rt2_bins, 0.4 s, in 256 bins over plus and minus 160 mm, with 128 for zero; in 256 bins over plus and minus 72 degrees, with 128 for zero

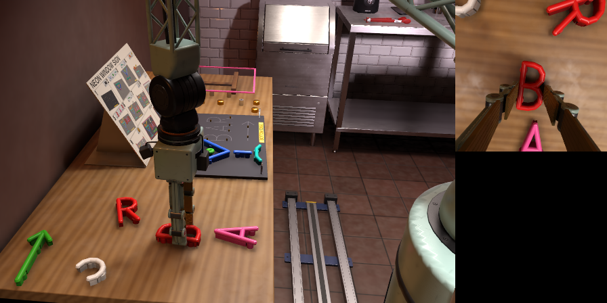R 631 96 33, 0 0 -100, 69 -72 0, 54. Base. Camera -88 520 694, 70 -53 -48, -60 -80 2

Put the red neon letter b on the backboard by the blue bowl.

0 134 122 170 128 128 128 192 128 128 128
